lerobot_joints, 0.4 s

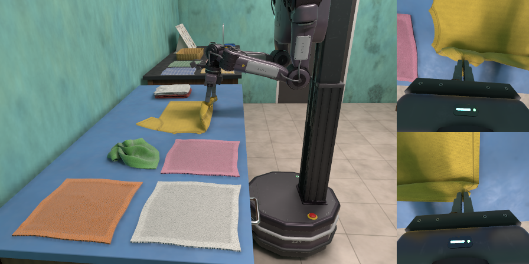R joints -3 -1 -13 102 -18 -98 31, 429 -114 819, 5 0 -100, -1 -100 0, 4. L joints -5 -6 0 114 -35 -101 32, 440 162 882, 19 0 -98, -1 -100 0, 3. Torso joints 785. Base. Camera 335 1424 1285, 11 -91 -41, -99 -10 -4
{"right_j1.pos": -2.5, "right_j2.pos": -1.1, "right_j3.pos": -13.0, "right_j4.pos": 102.4, "right_j5.pos": -18.0, "right_j6.pos": -97.7, "right_j7.pos": 31.3, "right_grip.pos": 4, "left_j1.pos": -4.8, "left_j2.pos": -6.5, "left_j3.pos": 0.1, "left_j4.pos": 114.5, "left_j5.pos": -34.7, "left_j6.pos": -100.5, "left_j7.pos": 32.1, "left_grip.pos": 3, "t1.pos": 784.7, "forward.pos": 0.0, "left.pos": 0.0, "turn_left.pos": 0.0}

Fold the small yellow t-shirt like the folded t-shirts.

{"right_j1.pos": 1.6, "right_j2.pos": -3.6, "right_j3.pos": -10.6, "right_j4.pos": 95.9, "right_j5.pos": -17.8, "right_j6.pos": -99.7, "right_j7.pos": 29.0, "right_grip.pos": 6, "left_j1.pos": 4.1, "left_j2.pos": -7.2, "left_j3.pos": 1.9, "left_j4.pos": 100.8, "left_j5.pos": -34.2, "left_j6.pos": -102.8, "left_j7.pos": 31.3, "left_grip.pos": 5, "t1.pos": 784.7, "forward.pos": 0.1, "left.pos": 0.0, "turn_left.pos": 0.0}
